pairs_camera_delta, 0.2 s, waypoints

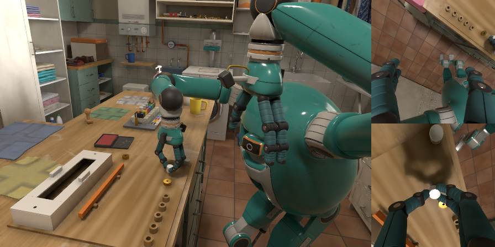R -55 143 827, -5 93 37, 86 23 -46, 11, tips 0 -14 144, 12 14 146, -12 14 146. L 128 28 475, -5 93 37, -31 -36 88, 126, tips 0 75 145, 12 -74 147, -12 -74 147. Base. Camera 485, 5 -93 -36

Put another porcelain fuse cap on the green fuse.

R: position x=+1 y=-51 z=-15 rotation rx=+0.1 ry=+0.0 rz=+0.0 grip=-11 thumb thumb_x=+0 thumb_y=+20 thumb_z=-9 index index_x=+0 index_y=-17 index_z=-7 middle middle_x=+0 middle_y=-17 middle_z=-7 | L: position x=+0 y=+0 z=+0 rotation rx=+0.0 ry=+0.0 rz=-0.1 | base forward=+0 left=+0 turn_left=+0.0
